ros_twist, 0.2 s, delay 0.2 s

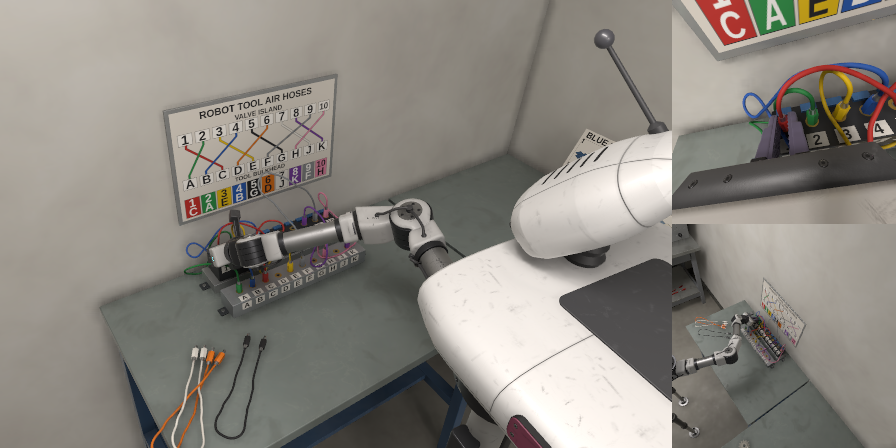R 944 249 109, 82 11 -57, 13 -99 0, 12. Base. Camera -142 542 1025, 69 -41 -60, -47 -88 6

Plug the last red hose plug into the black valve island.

twist: {linear: {x: 0.000, y: 0.000, z: 0.000}, angular: {x: 0.00, y: 0.00, z: 0.00}}
gripper: {position: 0.000}
cmd_vel: {linear: {x: 0.000, y: 0.000}, angular: {z: 0.00}}
